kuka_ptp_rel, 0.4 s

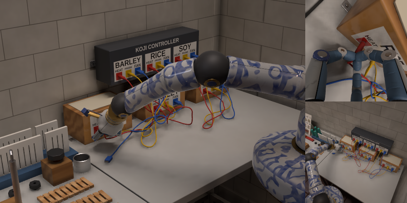R joints -60 71 -40 68 -9 22 136, 692 327 846, 71 -15 -69, 12 -94 32, 0, tips 0 -9 133, 6 2 131, -6 6 134. Torso joints 535. Base. Camera -499 1107 1548, 70 -60 -38, -65 -76 -1

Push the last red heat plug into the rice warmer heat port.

PTP_REL {A1 1.56, A2 0.88, A3 0.64, A4 -2.72, A5 0.10, A6 1.10, A7 -0.77}
SET_base({forward -0.3, left 0.0, turn_left 0.02})
